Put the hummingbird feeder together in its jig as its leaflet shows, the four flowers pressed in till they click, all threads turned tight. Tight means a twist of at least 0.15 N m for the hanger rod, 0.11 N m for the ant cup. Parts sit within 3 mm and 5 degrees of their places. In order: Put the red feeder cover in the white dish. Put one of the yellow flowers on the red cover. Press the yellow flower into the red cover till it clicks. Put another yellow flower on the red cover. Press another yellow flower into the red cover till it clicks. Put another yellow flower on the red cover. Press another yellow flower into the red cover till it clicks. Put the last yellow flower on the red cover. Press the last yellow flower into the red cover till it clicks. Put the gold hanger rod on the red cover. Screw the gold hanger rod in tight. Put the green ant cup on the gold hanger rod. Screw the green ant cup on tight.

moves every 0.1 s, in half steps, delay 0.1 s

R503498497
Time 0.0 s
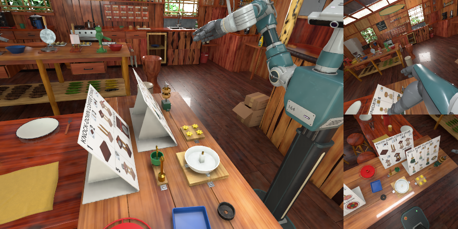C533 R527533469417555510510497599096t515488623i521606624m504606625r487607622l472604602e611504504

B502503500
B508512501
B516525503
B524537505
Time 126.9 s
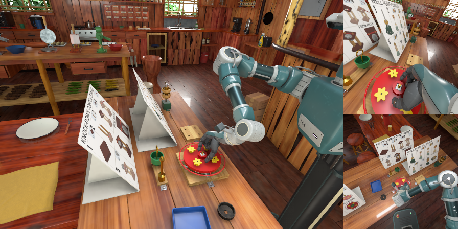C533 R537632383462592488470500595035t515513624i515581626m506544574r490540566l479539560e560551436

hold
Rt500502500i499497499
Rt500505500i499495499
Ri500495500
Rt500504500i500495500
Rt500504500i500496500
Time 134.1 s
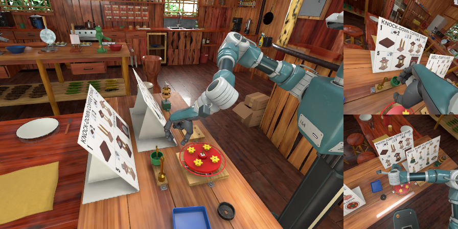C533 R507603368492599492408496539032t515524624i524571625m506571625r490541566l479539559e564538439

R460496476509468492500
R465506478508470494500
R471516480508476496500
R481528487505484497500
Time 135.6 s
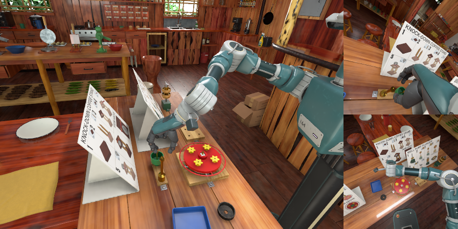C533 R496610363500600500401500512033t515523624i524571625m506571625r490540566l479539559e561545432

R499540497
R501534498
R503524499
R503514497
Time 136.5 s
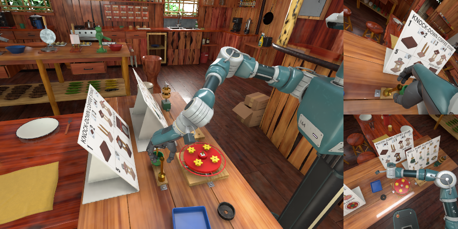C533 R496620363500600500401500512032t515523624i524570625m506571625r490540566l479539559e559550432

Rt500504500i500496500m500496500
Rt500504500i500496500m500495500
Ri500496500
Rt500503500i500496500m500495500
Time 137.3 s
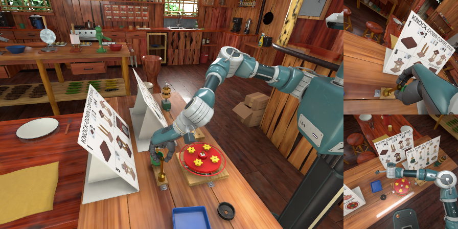C533 R496620363500600500401500512014t515532624i524560625m506560625r490540566l479539559e559550432

Rt500501500i500499500m500499500
Rt500508498i499498499m500496498r500500499l500500499
Rt501514496i499496498m500493497r500500497l500500497
Ri499495498l501500497
Rr500500497
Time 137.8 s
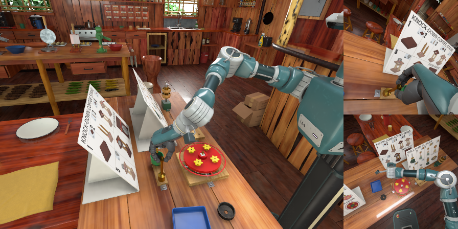C533 R496620363500600500401500512010t516533624i524559625m506559625r490540563l479539557e559550432

R501500498i499495498r500500497l501501497
hold
Rr500500497
Rr500500497l500500498
hold
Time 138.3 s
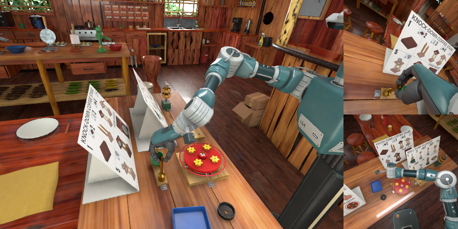C533 R496620363500600500401500512010t516533624i524559625m507559625r490540560l479540554e559550432

hold
R503486499r500501498l500501498
R503468499
R503452499500498500500t501513496m499493497
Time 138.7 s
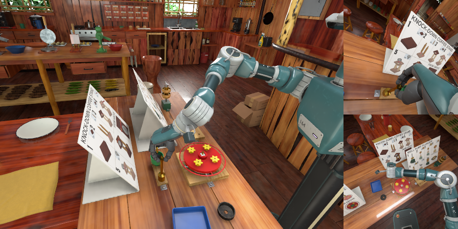C533 R495617363500600500401500512010t516533624i524559625m507559625r490541557l479541551e560549432

R505442497t501514495i499493498m499492497r499501499l500501499
R503422499t501516495
R506410500t501517494i499492497m500491496r499502499e514458503
R522416510500490500500e519456525
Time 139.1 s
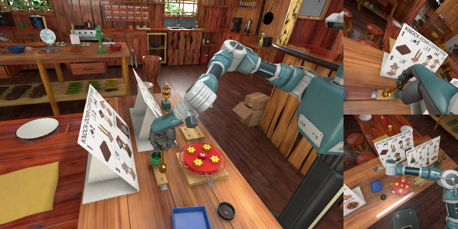C533 R496604363500600500401500511010t516534624i524559625m506559626r490542556l478542551e561544433

R542434518500478500500e521464549
R558462528500468500500e523478571
R565486532500464500500
R569498534500462500500
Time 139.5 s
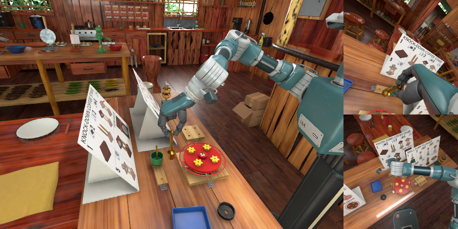C533 R507593368500600500400500490009t516534624i524558625m506559625r490543556l478542551e567535447

R570498532500462500500
R570498532500462500500
R570498532500462500500
R570498532500462500500
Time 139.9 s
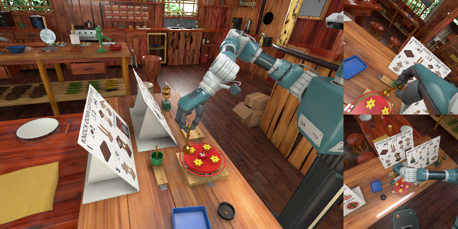C533 R520593375500600500406500466009t516534624i524558625m506559625r490543556l478542551e572536460

R568500531500464500500
R560504529501468498500
R549508523501472498500e528514543
R534518513500482500500e518512527
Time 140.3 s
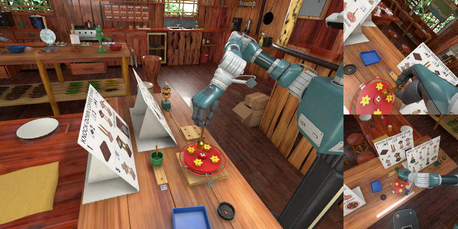C533 R533594382500600500418500443009t516534624i524558625m506559625r490543556l478542551e580540474

R520528504500490500500
R508520501
R503506499
hold
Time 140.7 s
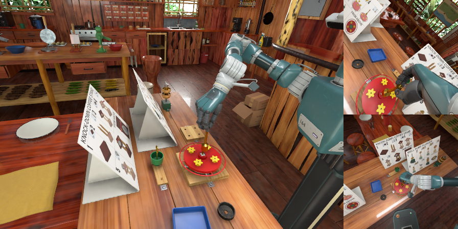C533 R537598383500600500422500438009t516534624i524558625m506559625r490543556l478542551e582542478

hold
hold
hold
hold
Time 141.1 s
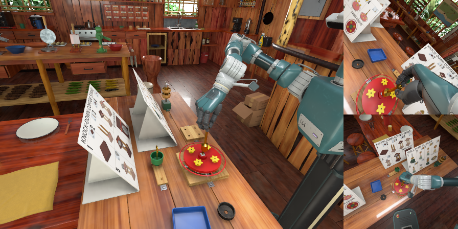C533 R537598383500600500422500438009t516534624i524558625m506559625r490543556l478542551e582542478

R501502496
R501506496
R501508498
R501508498
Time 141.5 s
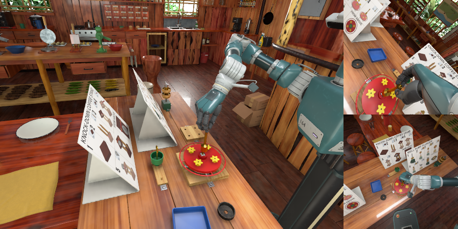C533 R537599383500600500422500438009t516534624i524558625m506559625r490543556l478542551e582543477

R501508496
R501508496
R501508496
R503508497
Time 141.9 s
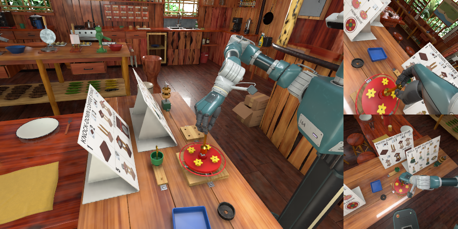C533 R536601383500600500422500438009t516534624i524558625m506559625r490543556l478542551e581544477

R505508497
R507508498
R504506499
R503502499
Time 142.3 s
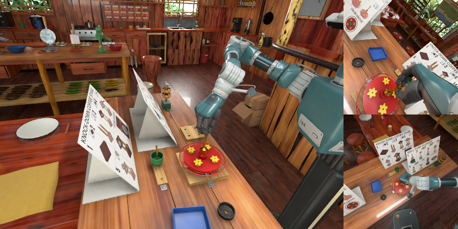C533 R537603383500600499422499438009t516534624i524558625m506559625r490543556l478542551e581545478

hold
hold
R503500497503538499500t501515495i498493498
R503500497503576499500
R503500492501598498500t502514496
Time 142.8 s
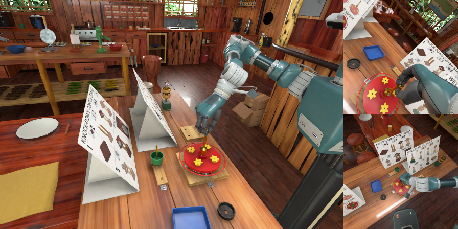C533 R537603383500600500408500461009t515534624i524558625m506559625r490543556l478542551e578542473

R504500495500610500500e460460411
R504502495500614500500
R504502495503616499500i499494498
R502502494501616498500e465484391
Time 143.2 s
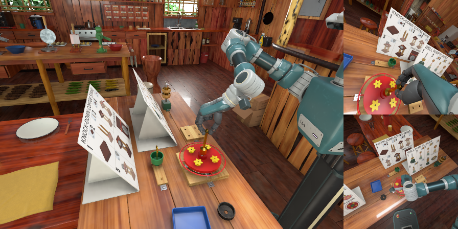C533 R537603383500600499405500531010t515534624i524558625m506559625r490543556l478542551e572536459

R503502492503616499500e479472392
R504502493503616499500e486480403
R504502493503616499500e493486413
R502504494501616498500e494498430
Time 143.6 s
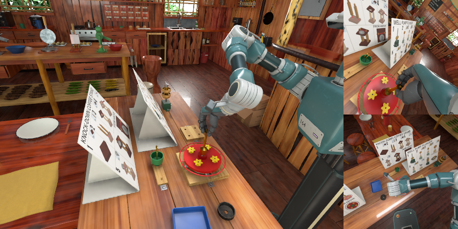C533 R537603383500600500471500596009t515534624i524558625m506559625r490543556l478542551e567531433

R501504496500616500500
R501502496500616500500
R501504496499616497500
R501504496499616497500e489526503
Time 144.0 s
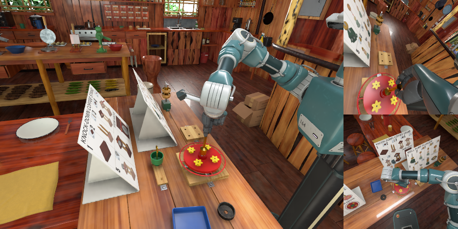C533 R536603383499600501544500590009t516534624i524559625m506559625r490543556l478542551e565533427

R501502496501616498500
R501502496500616500500
R501502498498616499500
R501502498498616499500
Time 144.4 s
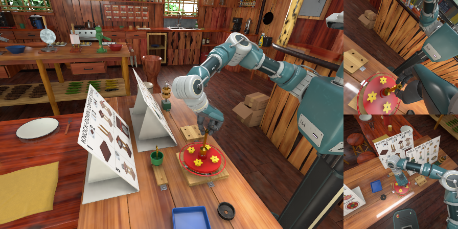C533 R536603383500600501599500515009t516534624i525559625m506559625r490543556l478542551e563538434

R501502496498618499500
R503500497498618499500
R503500499498616499500
R503500497498616499500
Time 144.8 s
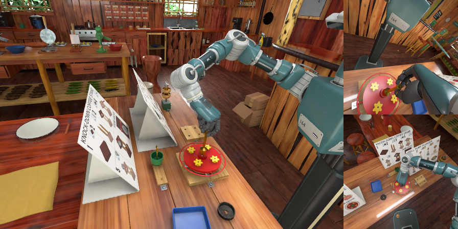C533 R536603383500600501582501443009t516534624i524558625m506558625r490543556l478542551e567536447

R503502497498614499500t501511496i498495498m499494497
R503502497498604499500t500504499i499498499m500498499e558448549
R503500497500588500500t501500500i500501500m500501500e550448527
R501500496500554500500t501499500i501502500m501502500
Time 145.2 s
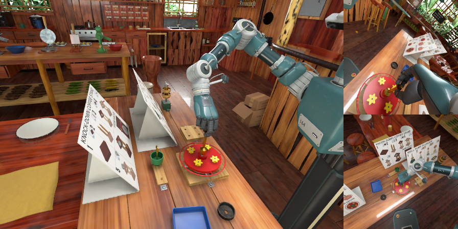C533 R537603383501600501509501400012t515532625i524559625m506559625r490543556l478542551e581525463

R501500498497520501500t501499500i501503500m500502500
R501500498t501499499i500503500m500502500
Rt500498499i500504500m500504500
Rt500497500
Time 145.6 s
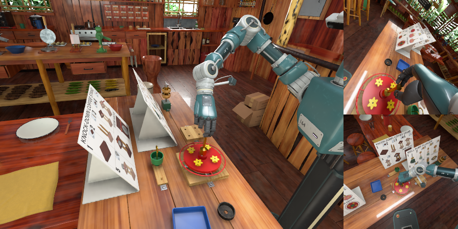C533 R536603383500600500500500400016t516530624i525562625m506561625r490543556l478542551e582524464

R503498497502496501500t500498500
R503498499502474501500m500502500r500499502l500499501
R501500498500446500500t499500500r500498506l500498505
R499502497500416500500i499501500r500499504l500498504
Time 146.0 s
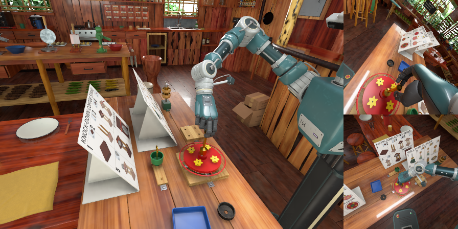C533 R537603383500600501514501401021t516528624i525564625m507564625r490542557l478541551e581525464

R501502498500396500500t499501500r500499503l501499506
R501500496500388500500r501498504
R504500495502384501500l501500504
R504500495502384501500r500499503e458524404
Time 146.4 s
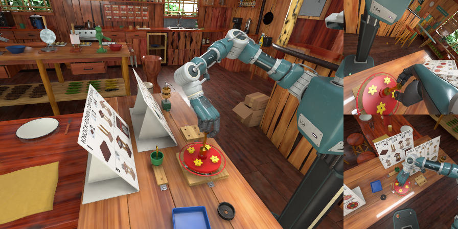C533 R536603383500600500579500438021t515529624i524565625m507565625r490540563l479539558e570537455

R503502497502384501500
R503500497502384501500r500501501
R503500497502384501500r500501501
R503500497501384503500r500501501e495494439
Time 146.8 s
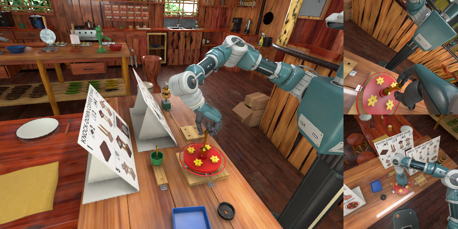C533 R536604383500600499595500530021t515529624i524565625m507565625r490540565l479539559e562541433

R503500497501384503500e506472449
R505500497503384503500e515456461
R505500497503384503500
R503500499501386503500
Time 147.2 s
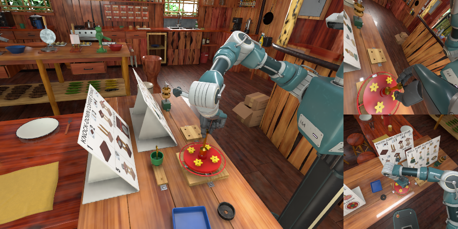C533 R536604382500600500549500587021t515529624i524565625m507565625r490540566l479539559e564535427

R501498498500386500500e514472522
R503498499499384502500
R504498499501384503500
R503498499501386503500
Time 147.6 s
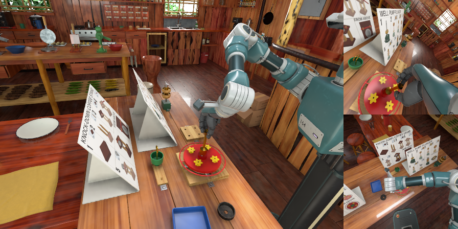C533 R536604382500600500465500594021t515529624i524565625m507565625r490540566l479539559e567529431

R503498499499386502500
R503500499500386500500
R502500501500386500500
R502498501499386502500
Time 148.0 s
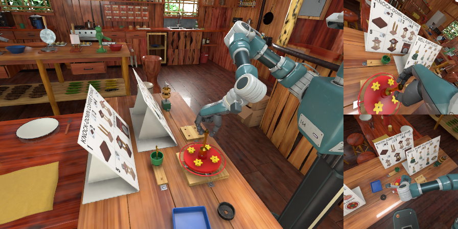C533 R537604382501600501406501535021t515529624i524565625m507565625r490540566l479539559e572528449

R503498499499386502500t500501500m500498500
R503498499499396502500t500504500i500497500m500495500
R501500498498406499500e534530568
R499500497498434499500t500504500m500495500
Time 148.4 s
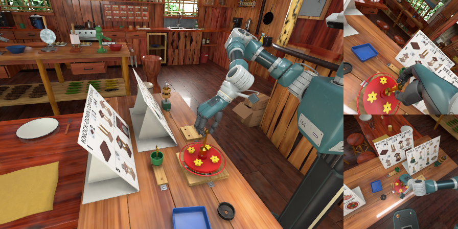C533 R537604383500600501410500456017t515531624i524563625m507562625r490540566l479539559e579536470

R499498497497470501500t500504500i500497501m499500500
Rt500499500i500497501m500501500e506500508
Ri500496500
Ri500494500
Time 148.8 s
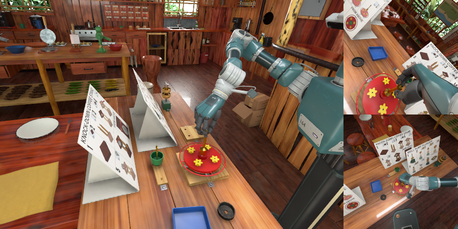C533 R537603383499600500422500438015t516531625i524560626m506561625r490540566l479539559e582538475

Ri500494500
Ri500494500
Rt500505499i499498499m500498499
R504502499t500510498i499497498m500496499r500500498l500500498
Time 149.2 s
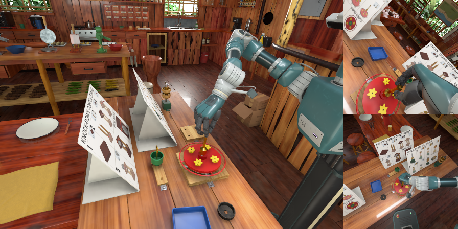C533 R536604383500600500422500438014t516530625i524556626m507561625r490540566l479539559e582538475

Rr500500497
Rt500509498i499495498m499496499l501500497
Rt500509497i498494497r500500497
Ri498493497m500495498r500500497l501501498
R501500498500508500500t501509497l500500498
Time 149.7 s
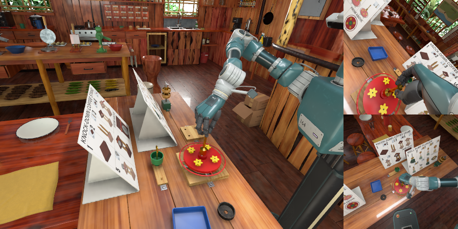C533 R537604383500600500422500438010t515533624i524557626m506560625r490540563l479540556e582538475

R501500498501542498500i499494498m500496498r500500497l500500498e487498483
R503502497501578498500
R502502494500600500500r500501497l500501498
R502502494500610500500t502510497i498493498m500495498l500501498
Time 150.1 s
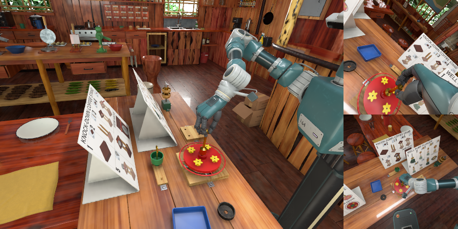C533 R537604383501600500407501464010t515533624i524556625m506560625r491540559l479540554e579536471

R501502496501614498500t503512497m500494498e462466392
R501502496503614499500t503513496m500493497r499501499l500501498
R503502497503614499500i499493497r499501499
R503502497501614498500
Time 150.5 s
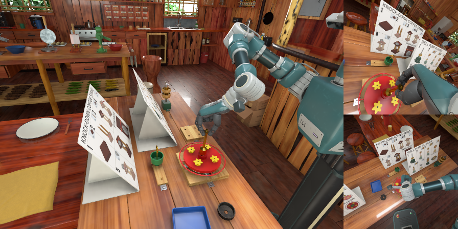C533 R536604383500600500411500545010t514533624i523556625m507560625r490541557l479541552e571529450

R503502497501614498500t504513496r500501499e477512416
R503502497501614498500
R503502497501614498500e477538450
R503502497501616496500
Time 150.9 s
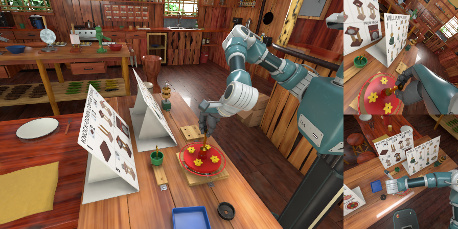C533 R536604383499600500474500597009t514534624i524556625m507560625r490542556l478542551e566531433

R503502497499616496500
R503502497499614497500
R503502497498614499500
R503502497498614499500e495516521
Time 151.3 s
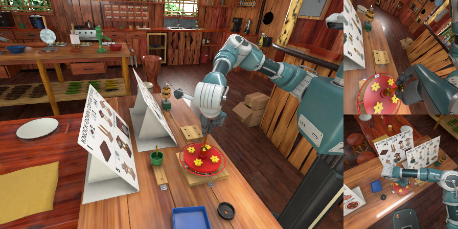C533 R536604383500600501556499583009t515534624i524556625m507560625r490542556l478542551e563539428

R503502497498614499500
R503502497498614499500
R503502497498614499500
R501500496498616499500e520492578
